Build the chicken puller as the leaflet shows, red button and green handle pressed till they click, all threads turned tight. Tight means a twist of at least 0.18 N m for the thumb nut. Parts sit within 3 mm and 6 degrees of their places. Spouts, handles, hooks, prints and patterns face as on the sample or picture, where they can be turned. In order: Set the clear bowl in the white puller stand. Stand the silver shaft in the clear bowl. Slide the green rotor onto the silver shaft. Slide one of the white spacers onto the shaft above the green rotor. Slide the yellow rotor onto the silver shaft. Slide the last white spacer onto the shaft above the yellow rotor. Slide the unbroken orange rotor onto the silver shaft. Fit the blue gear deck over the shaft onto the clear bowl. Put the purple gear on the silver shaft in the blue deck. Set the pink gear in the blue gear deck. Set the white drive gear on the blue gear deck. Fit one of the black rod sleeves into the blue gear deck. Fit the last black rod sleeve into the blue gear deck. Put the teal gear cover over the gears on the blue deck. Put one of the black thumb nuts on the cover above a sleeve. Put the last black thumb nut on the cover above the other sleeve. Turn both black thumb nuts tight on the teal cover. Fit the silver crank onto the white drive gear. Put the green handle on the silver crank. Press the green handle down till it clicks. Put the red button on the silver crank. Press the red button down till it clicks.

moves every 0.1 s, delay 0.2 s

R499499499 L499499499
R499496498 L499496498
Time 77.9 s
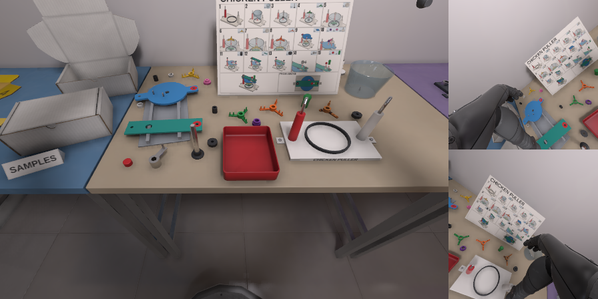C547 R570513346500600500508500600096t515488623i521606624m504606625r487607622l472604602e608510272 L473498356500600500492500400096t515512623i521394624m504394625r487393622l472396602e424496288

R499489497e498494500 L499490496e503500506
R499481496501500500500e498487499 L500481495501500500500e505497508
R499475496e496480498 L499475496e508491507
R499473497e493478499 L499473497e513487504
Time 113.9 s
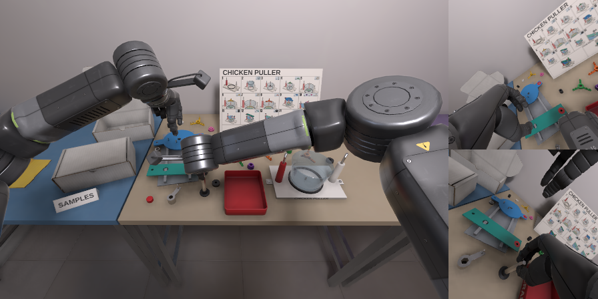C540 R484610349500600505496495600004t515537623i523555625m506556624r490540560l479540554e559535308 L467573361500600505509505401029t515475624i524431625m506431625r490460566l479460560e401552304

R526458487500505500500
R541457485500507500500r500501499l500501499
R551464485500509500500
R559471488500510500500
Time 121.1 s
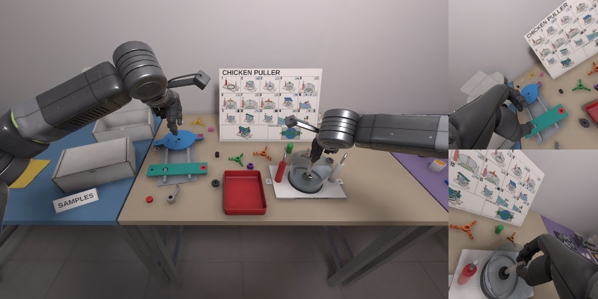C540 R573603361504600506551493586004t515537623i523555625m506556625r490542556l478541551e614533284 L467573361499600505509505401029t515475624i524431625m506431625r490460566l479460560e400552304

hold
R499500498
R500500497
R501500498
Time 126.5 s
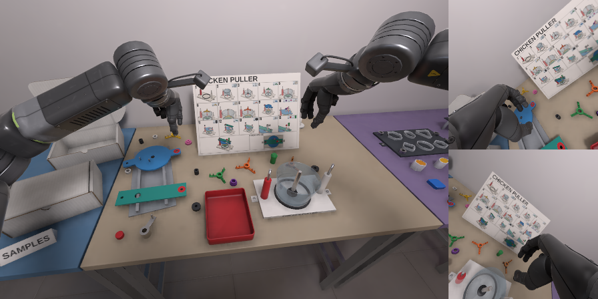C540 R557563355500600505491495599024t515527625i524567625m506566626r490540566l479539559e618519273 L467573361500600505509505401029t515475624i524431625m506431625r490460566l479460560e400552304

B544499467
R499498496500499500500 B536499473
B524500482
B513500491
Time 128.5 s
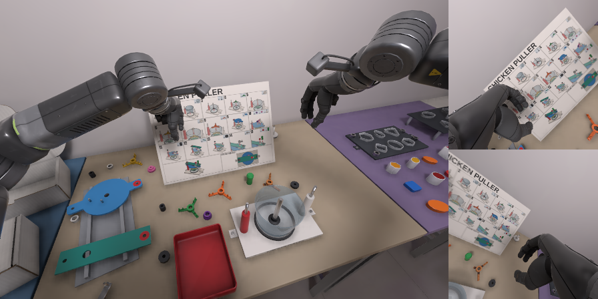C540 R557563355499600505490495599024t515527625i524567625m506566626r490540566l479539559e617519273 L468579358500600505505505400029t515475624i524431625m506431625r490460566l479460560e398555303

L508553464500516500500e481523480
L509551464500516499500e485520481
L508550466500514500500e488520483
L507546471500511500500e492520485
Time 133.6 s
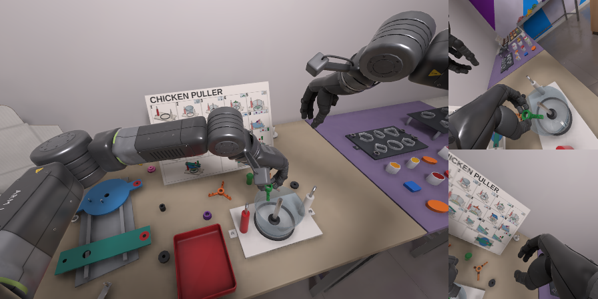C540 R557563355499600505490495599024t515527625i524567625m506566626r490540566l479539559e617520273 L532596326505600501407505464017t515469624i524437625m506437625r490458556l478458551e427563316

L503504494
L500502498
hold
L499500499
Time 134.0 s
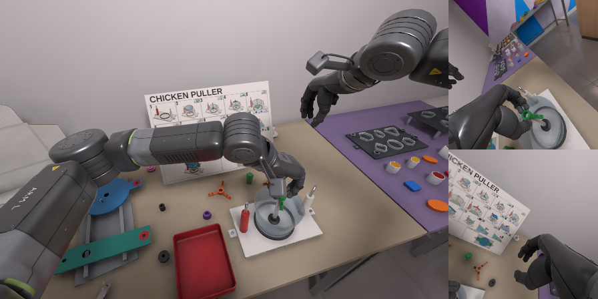C540 R557563355499600505490495599024t515527625i524567625m506566626r490540566l479539559e617519273 L537597321505600501405505470017t515469624i524437625m506437625r490458556l478458551e434563317

hold
hold
hold
hold
L498499500
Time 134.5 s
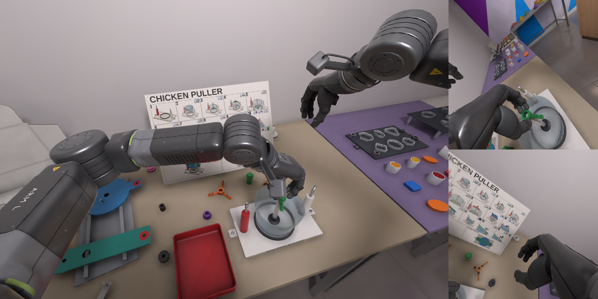C540 R557563355499600505490495599024t515527625i524567625m506566626r490540566l479539559e617519273 L537598321505600501405505470017t515469624i524437625m506437625r490458556l478458551e434563317

L498499500
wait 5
L499501500500501500500
L499503501499502500500
L499504500
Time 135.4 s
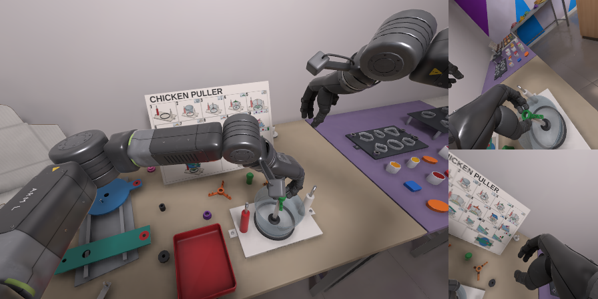C540 R557563355499600505490495599024t515527625i524567625m506566626r490540566l479539559e617519273 L537598321505600501405505470017t515469624i524437625m506437625r490458556l478458551e434563317

L499503499t502490498r500499500
L499503499
L499504499
L499504499
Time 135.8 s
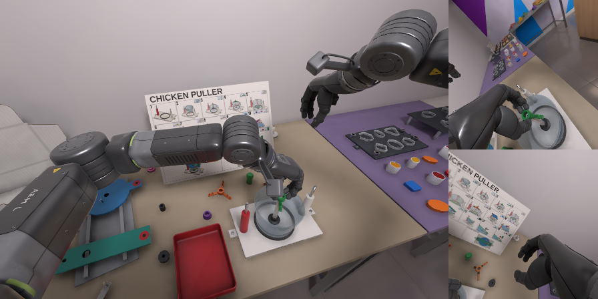C540 R557563355499600505490495599024t515527625i524567625m506566626r490540566l479539559e617519273 L537599322505600500404505471017t515469624i524437625m506438625r490457556l478458551e434565317

L499503499
L499501499
hold
hold
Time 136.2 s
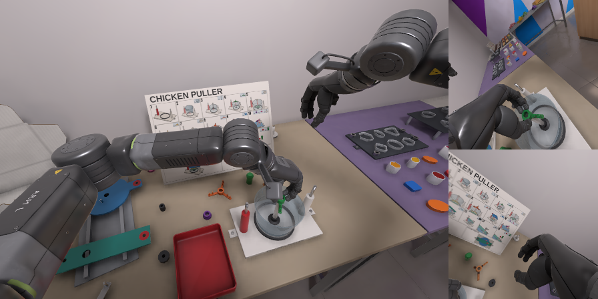C540 R557563355499600505490495599024t515527625i524567625m506566626r490540566l479539559e617519273 L537601322505600500404505471017t516469624i524437625m506438625r490457556l478458551e434566317

L499510499
L499521499
L499527499
L499526499
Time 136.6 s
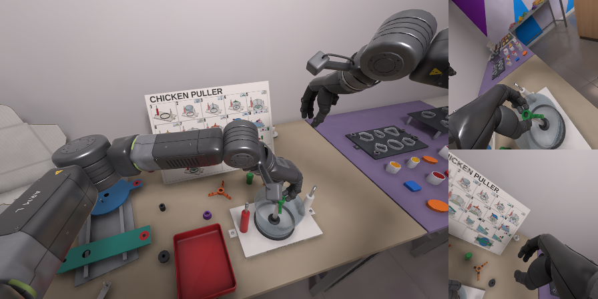C540 R557563355499600505490495599024t515527625i524567625m506566626r490540566l479539559e617519273 L537603322505600500404505471017t516469624i524437625m506438625r490457556l478458551e434567316

L499524498
L499521498
L499516499
L499511499
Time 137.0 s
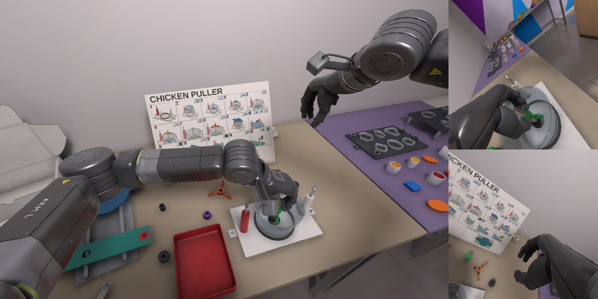C540 R557563355499600505490495599024t515527625i524567625m506566626r490540566l479539559e617519273 L538614322505600500404505471017t516469624i524437625m506438625r490457556l478458551e433573315

L499506499
L499504499t501489496m500503499
hold
L499500499
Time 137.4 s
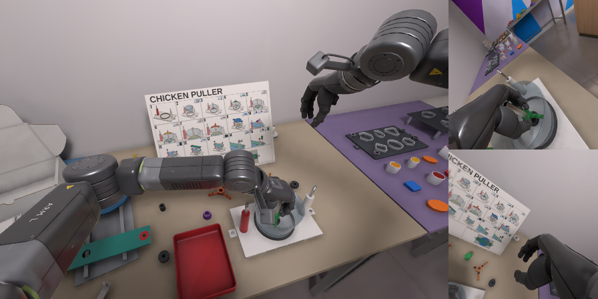C540 R557563355499600505490495599024t515527625i524567625m506566626r490540566l479539559e617519273 L538620322505600500404505471017t516469624i524437625m506438625r490457556l478458551e433577314

hold
hold
Lt500495499i500503499m500502499
L499498499t500500501i500501500m500501500
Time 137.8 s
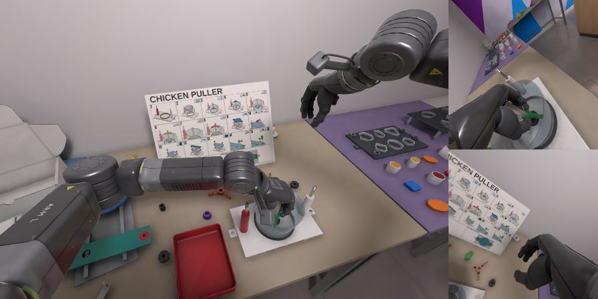C540 R557563355499600505490495599024t515527625i524567625m506566626r490540566l479539559e617519273 L538621322505600500404505471017t516469624i524437625m506437625r490457556l478458551e433577314

Lt500501500i500499500m500499500
Lt500501500i500498500m500498500
Lt500501499i500497500m500497500
L499497499t500502500
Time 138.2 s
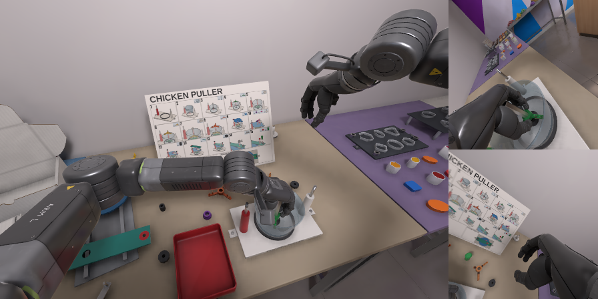C540 R557563355499600505490495599024t515527625i524567625m506566626r490540566l479539559e617519273 L538620322505600500404505471020t515471624i524436625m506436625r490457556l478458551e433577314

L499490499
L499479499t500503500i500498500m500497500r500502503l500502504
L499461499t500504500i500496500m500496500r500501503l500501503e500477506
L497447499r500502507l501502506e500469507
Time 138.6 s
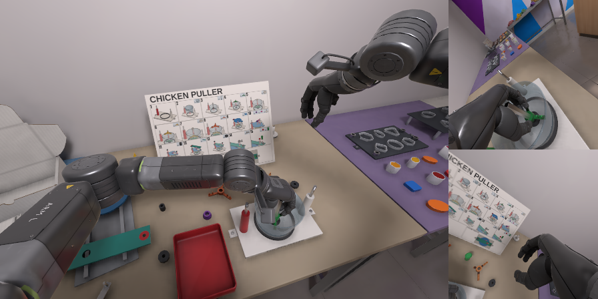C540 R557563355499600505490495599024t515527625i524567625m506566626r490540566l479539559e617519273 L538618322505600500404505471024t515472624i524433625m506434625r490457556l478458551e433576314

L490444502500498500500m500498500r500500504l501501503e494466506
L480450506500496500500r500500504l500500502e485472502
L463462513500494500500r500500502l500500502e470480496
L449473519500493500500
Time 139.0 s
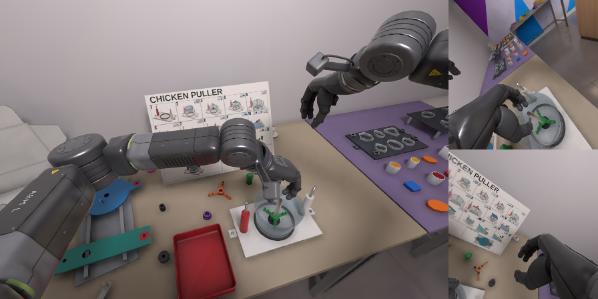C540 R557563355499600505490495599024t515527625i524567625m506566626r490540566l479539559e617519273 L535598322506600500405505469031t515476624i524430625m506430625r490459562l479461556e432565316

L441485522500492500500r500500502l501501502
L439491522500491500500t500501500r500500502l500500502
L438496522500489500500r500501501
L440498523500488500500r500501501l500500501
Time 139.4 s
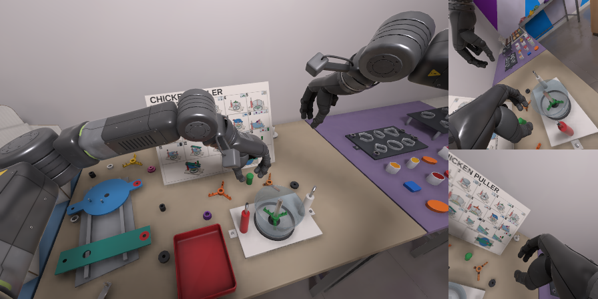C540 R557563355499600505490495599024t515527625i524567625m506566626r490540566l479539559e617520273 L514588331506600501409506459031t515476624i524430625m506430625r490459565l479461559e416560313

L440501522500488501500e458498472
L440502523500488501500e462497471
L439504523500487501500e464498469
L440506522500487500500
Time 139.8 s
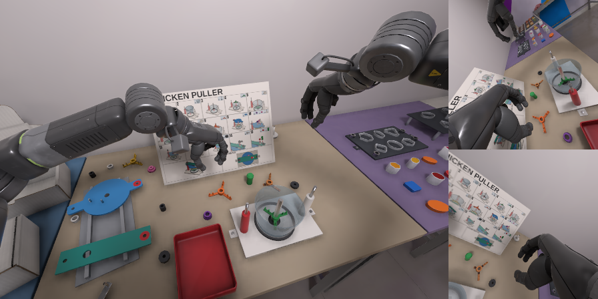C540 R557563355499600505490495599024t515527625i524567625m506566626r490540566l479539559e617520273 L489588340505600502417506444032t515477624i524430625m506430625r490460566l478461560e397560302

L440507522500487500500
L441508522500486501500
L442509522501486501500
L442510522501487501500
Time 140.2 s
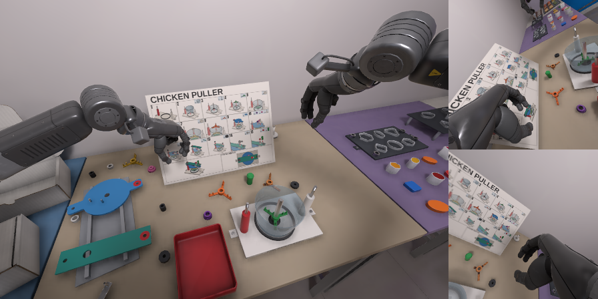C540 R557563355499600505490495599024t515527625i524567625m506566626r490540566l479539559e618520273 L463591350505600503430506429032t515477624i524430625m506430625r490460566l478461560e383560288

L442511522500487500500
L442513522500487500500
L442515521500487501500e492498486
L442516521500487501500e494499489
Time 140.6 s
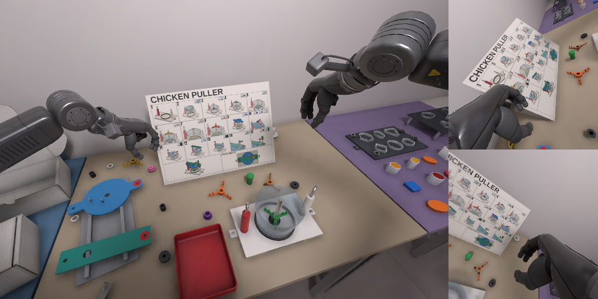C540 R557563355500600505490495599024t515527625i524567625m506566626r490540566l479539559e618520273 L438596360504600504445505417032t515477624i524430625m506430625r490460566l478461560e376560278

L443517522501488500500e496502492
L444521521501489501500e499504498
L446524521500490501500e501505500
L449527520500491501500e504507506
